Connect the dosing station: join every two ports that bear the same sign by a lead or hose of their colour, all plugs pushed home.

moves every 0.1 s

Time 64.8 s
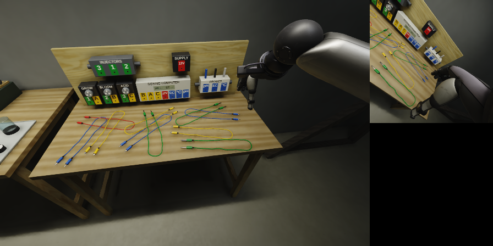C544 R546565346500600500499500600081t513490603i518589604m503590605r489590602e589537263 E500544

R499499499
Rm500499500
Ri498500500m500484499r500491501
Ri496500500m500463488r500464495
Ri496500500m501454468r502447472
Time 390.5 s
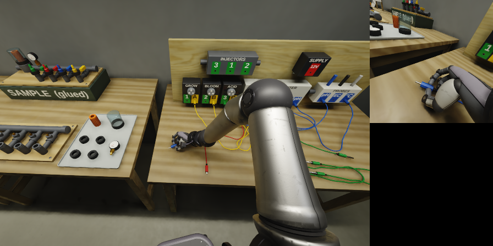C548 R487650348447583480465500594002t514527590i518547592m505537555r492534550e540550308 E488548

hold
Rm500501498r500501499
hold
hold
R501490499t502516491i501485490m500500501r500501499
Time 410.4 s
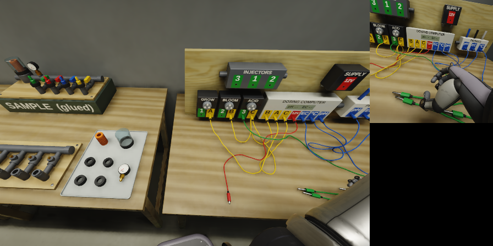C548 R635632290440576524536498593014t514520590i514558591m505537562r492534555e597558275 E488548

R495527498497490496500
R494516500499496498500
hold
R498501500
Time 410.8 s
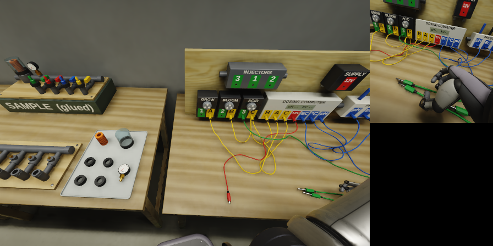C548 R634639289441579517527500596014t514520590i514558591m505537562r492534555e599562274 E488548

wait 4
R499499501
R500499502
hold
hold
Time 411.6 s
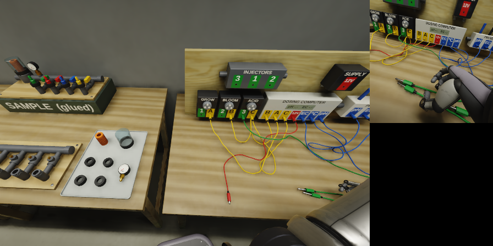C548 R634639290441579517527500596014t514520590i514558591m505537562r492534555e599562274 E488548

hold
R487506501500499500500
R476513503500498500500
R469518504500497499500
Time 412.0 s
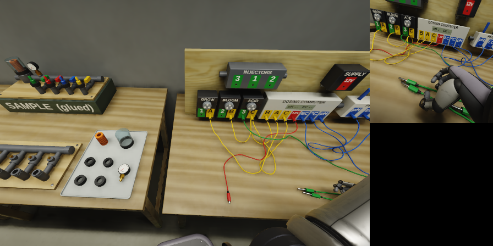C548 R630642290440579516526500597014t514520590i514558591m505537562r492534555e598561275 E488548

R471519504
R478518503500498500500
R486518502
R492517500
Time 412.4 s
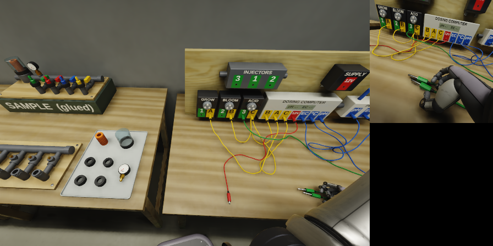C548 R623648291440579515524500597014t514520590i514558591m505537562r492534555e598561276 E488548

R496515500
R498509500
R499504500500500499500
Ri500500501
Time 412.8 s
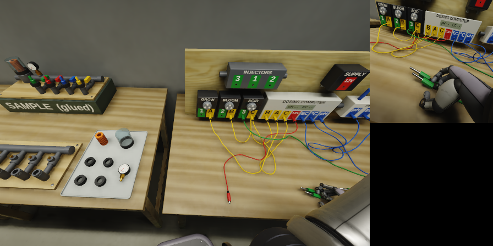C548 R623651291440579515524500597014t514520590i514558591m505537562r492534555e599563275 E488548

Rt500504500i500497501
Rt501505500i501496501
Ri501496500
Ri500501500
